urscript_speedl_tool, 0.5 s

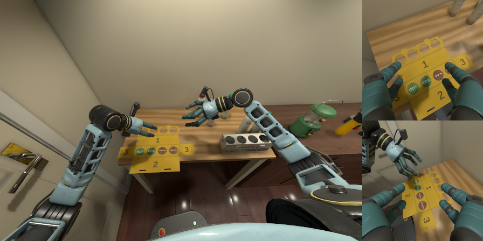R 27 380 368, -86 50 8, 21 22 95, 64, tips 19 -39 124, 19 42 127, -19 42 127, -19 -42 127. L -174 454 356, 24 84 48, 91 -3 -41, 83, tips 19 50 132, 19 -49 132, -19 -49 132, -19 49 132. Base. Head -12 48. Camera 618, 0 74 67, 100 0 0

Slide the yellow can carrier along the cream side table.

speedl(in_tool([-0.062, 0.182, 0.076, -0.31, -0.64, 0.08]), a=5) # right
rq_move(137) # right
set_thumb([0.000, 0.008, -0.005]) # right
set_index([0.000, -0.010, -0.005]) # right
set_middle([0.000, -0.010, -0.005]) # right
set_ring([0.000, 0.010, -0.005]) # right
speedl(in_tool([0.059, -0.021, 0.218, 0.35, -0.11, -0.54]), a=5) # left
rq_move(49) # left
set_thumb([0.000, 0.010, -0.001]) # left
set_index([0.000, -0.014, -0.001]) # left
set_middle([0.000, -0.014, -0.001]) # left
set_ring([0.000, 0.014, -0.001]) # left
set_base([0.000, 0.000, 0.000])
set_head([0.00, 0.00])
